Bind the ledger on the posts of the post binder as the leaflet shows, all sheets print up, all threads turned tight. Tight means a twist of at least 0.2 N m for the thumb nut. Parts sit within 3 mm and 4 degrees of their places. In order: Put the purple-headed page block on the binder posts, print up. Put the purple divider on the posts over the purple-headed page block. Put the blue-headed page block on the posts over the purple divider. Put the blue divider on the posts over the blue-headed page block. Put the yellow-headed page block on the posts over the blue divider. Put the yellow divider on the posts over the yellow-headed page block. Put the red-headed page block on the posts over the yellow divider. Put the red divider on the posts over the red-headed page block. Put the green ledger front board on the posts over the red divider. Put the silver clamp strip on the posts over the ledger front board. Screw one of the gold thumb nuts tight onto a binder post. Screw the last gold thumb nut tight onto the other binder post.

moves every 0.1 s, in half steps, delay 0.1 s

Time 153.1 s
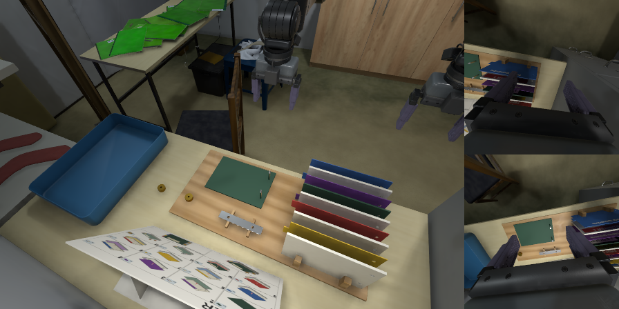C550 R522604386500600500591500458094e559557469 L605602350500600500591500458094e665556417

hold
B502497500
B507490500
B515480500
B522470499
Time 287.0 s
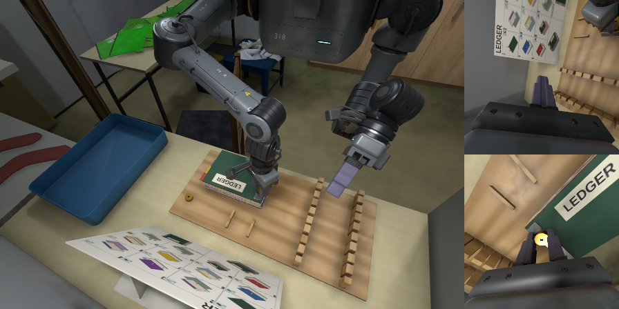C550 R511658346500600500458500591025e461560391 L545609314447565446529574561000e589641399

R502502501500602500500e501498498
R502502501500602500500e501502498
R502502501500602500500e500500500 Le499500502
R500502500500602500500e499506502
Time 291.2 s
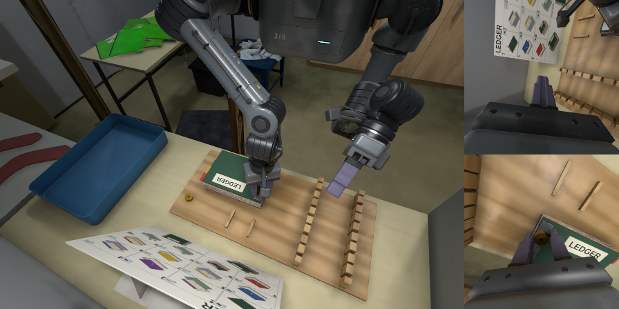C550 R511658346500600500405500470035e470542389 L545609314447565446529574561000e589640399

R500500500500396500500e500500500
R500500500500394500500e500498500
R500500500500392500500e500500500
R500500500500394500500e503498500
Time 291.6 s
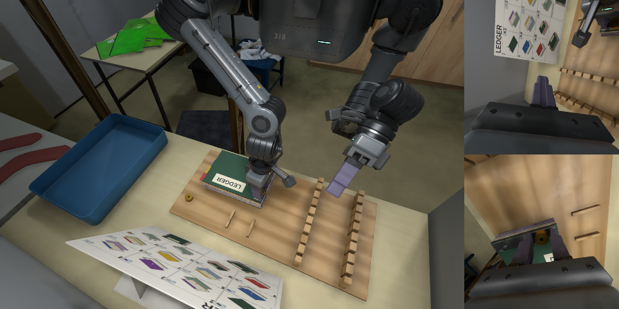C550 R511658346500600500456500410035e470543389 L545609314447565445529574561000e589640399

R500500500500402500465e500500500
R500500500500438500500
R500500500500478500500
R500500500500496500500
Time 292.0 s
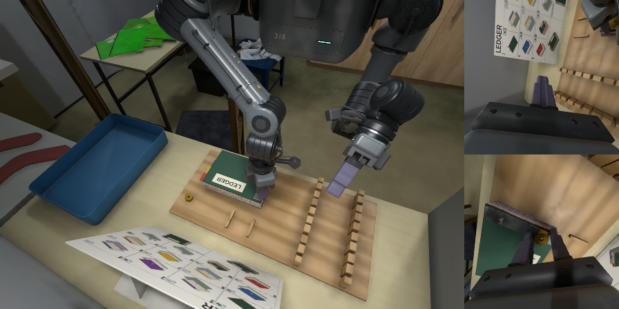C550 R511658346500600500522500402035e470542389 L545609314447565445529574561000e589640399

R500500500500504500500
R500500500500542500500
R500500500500582500500
R500500500500598500500
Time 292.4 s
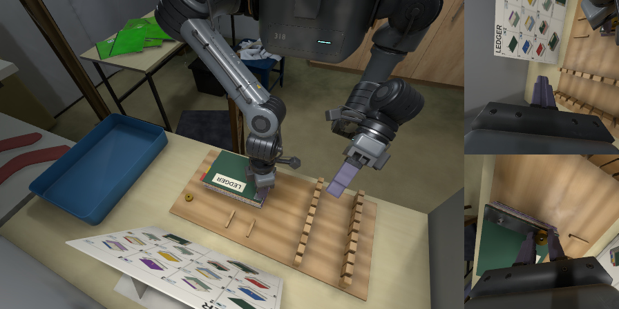C550 R511658346500600500510500401026e470543389 L545609314447565446529574561000e589640399

R500500500501600498500
R500500500501602498500
R500500500500602500500
R500500500500600500500
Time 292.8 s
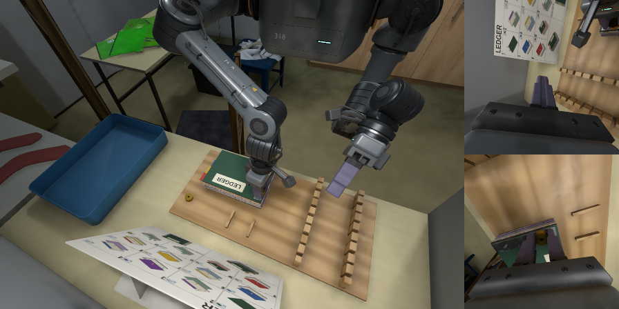C550 R511658346500600500438500421026e465551390 L545609314447565446529574561000e589640399

R500500500500602500500
R500500500500602500500
R500500500500600500500
R500500500500600500500e493518505
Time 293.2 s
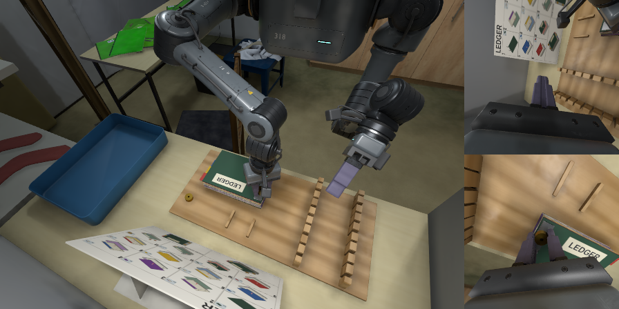C550 R511658346500600500401500487026e462558391 L545609314447565446529574561000e589640399

R500500500500602500500e496504502 Le498500499
R500500500500602500500e499502502
R500500500500602500500e500498500
R500500500500602500500e499502502
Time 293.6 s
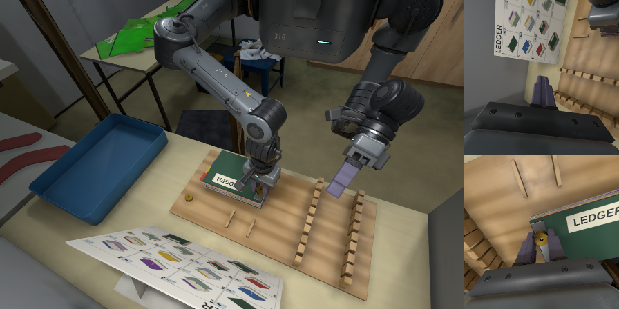C550 R511659346500600500420500560026e461560391 L545609314447565446529574561000e589640399

R500500500500600500500e499500502
R500500500500602500500e500498500
R500500500500602500500e499500502
R500500500500600500500e498502503
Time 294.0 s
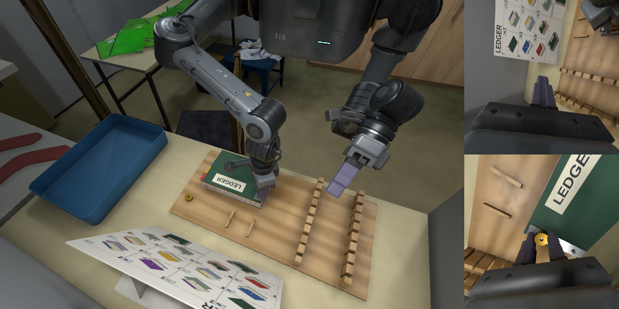C550 R511659346500600500486500599026e461560391 L545609314447565446529574561000e589640399

R500500500500602500500e499500502
R500500500500602500500e500496500
R500500500500600500500e500498500
R500500500500602500500e500498500
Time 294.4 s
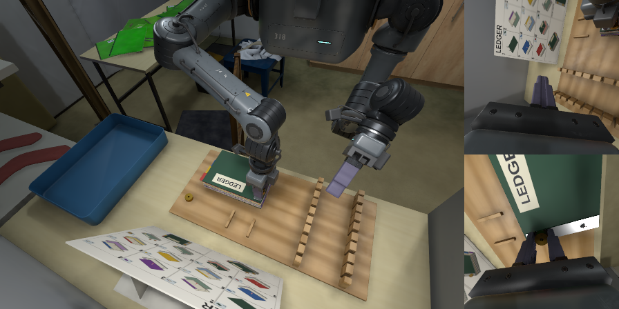C550 R511659346500600500559500581026e461560391 L545609314447565445529574561000e589641399

R500500500500602500500e500500500 Le501500498
R500500500500602500500
R500500500500602500500
R500500500500600500500e495524503
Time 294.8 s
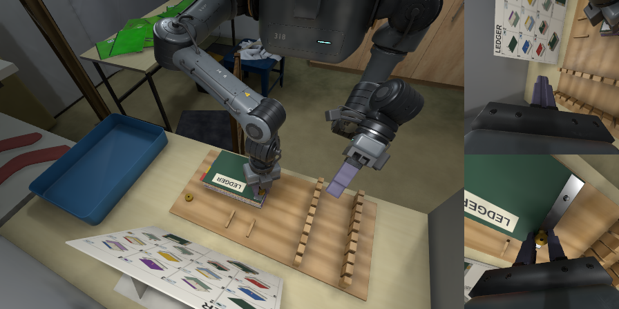C550 R511659346500600500599500516026e461562392 L545609314447565446528574561000e589641399

R500500500500594500500
R500498500500558500500
R500498500500520500500
hold
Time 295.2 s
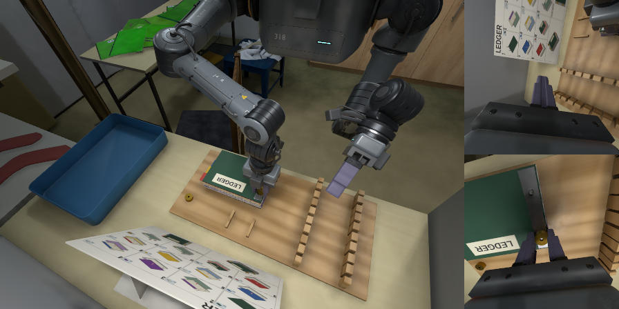C550 R511659346500600500589500454026e459566392 L545609314447565446529574561000e589641399

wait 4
R499496502
hold
hold
hold
R500496500500500500510
R498496499500494500509
R498496499500458500500
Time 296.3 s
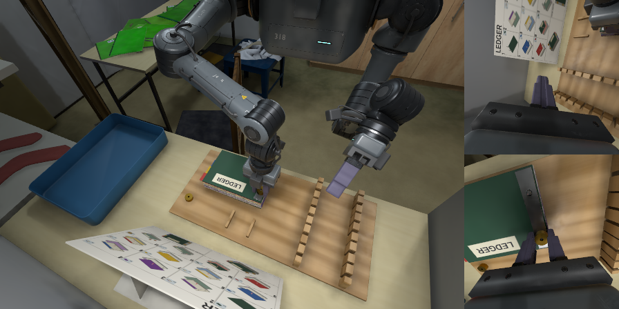C550 R511659346500600500588500453026e459566392 L545609314447565446529574561000e589641399

R498496499500420500500e505474494
R500496500500402500500 Le499498502
R500496500500398500500
R498496499500400500500
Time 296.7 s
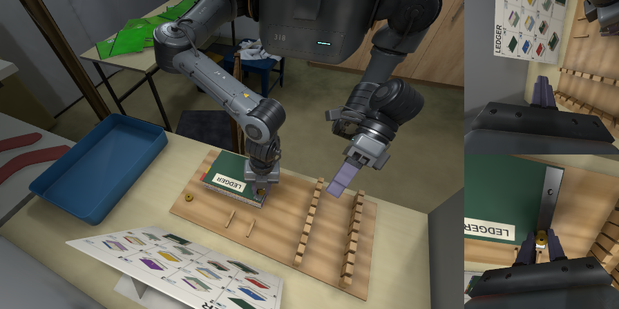C550 R511659346500600500600500502026e460562392 L545609314447565446529574561000e589641399

R497498500500400500500
R499500502500398500500
R502500501499398502500e511468496
R502500501500398500500
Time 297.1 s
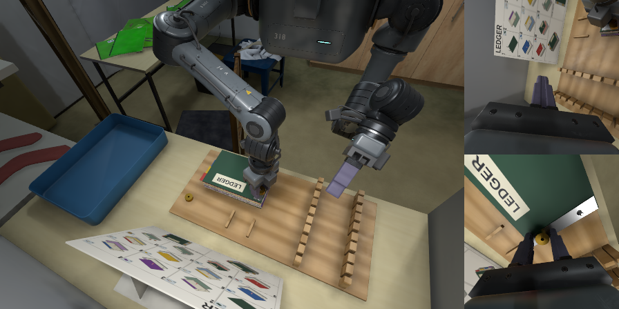C550 R511658346500600500570500572035e462557391 L545609314447565446529574561000e589640399

R500500500500398500500e519466495
R498500499500400500500
R500500500500400500500
R500500500500400500500
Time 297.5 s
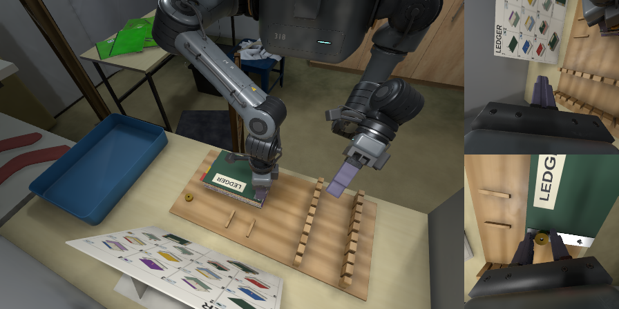C550 R511658346500600500499500600035e465549390 L545609314447565445529574561000e589640399

R500500500500398500500e522466497
R500500500500398500500
R500498500500400500500e507484501
R500500500500400500500e500500500
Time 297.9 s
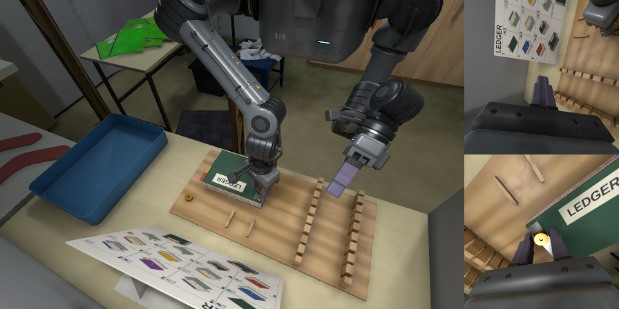C550 R511658346500600500429500570035e470543389 L545609314447565446529574561000e589640399

R500500500500398500500e497502500
R501500498500398500500e500500500
R501500498500400500500e500500500
R500500500500400500500e503498500
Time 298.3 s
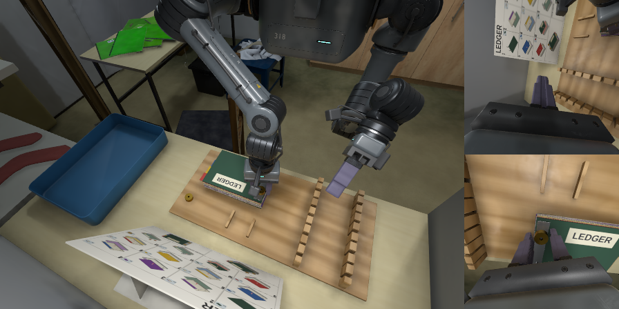C550 R511658346500600500400500501035e470543389 L545609314447565445529574561000e589640399

R500500500500398500500e496498502
R500500500500398500500e497502500
R500500500500400500500e499496502
R500500500500398500500e499496502
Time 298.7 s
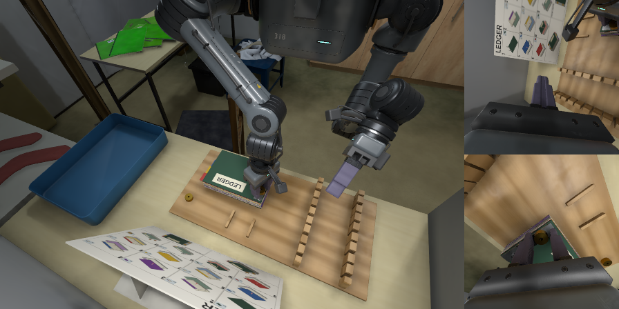C550 R511658346499600500428500430035e470543389 L545609314447565446529574561000e589640399

R500500500500398500500e497502500
R500500500500400500500e500498500
R500500500500406500465e497502500
R500500500500440500500
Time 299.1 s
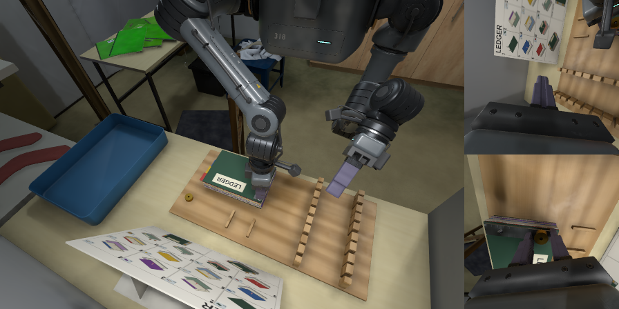C550 R511658346500600500497500400035e470542389 L545609314447565445529574561000e589640399

R499500502500478500500
hold
R500500500500506500500
R500500500503542500500
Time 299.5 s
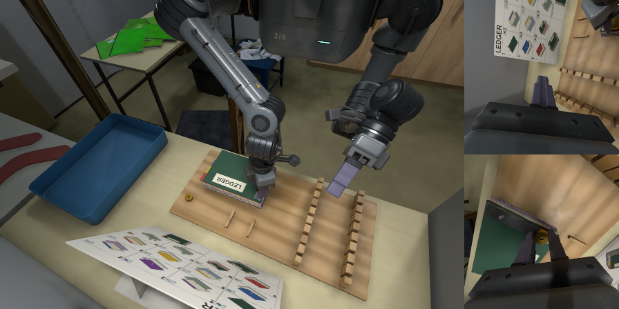C550 R511658346500600499525499403026e470542390 L545609314447565446529574561000e589640399

R500500500503582500500
R500500500500598500500
R500500500500600500500
R500500500500602500500
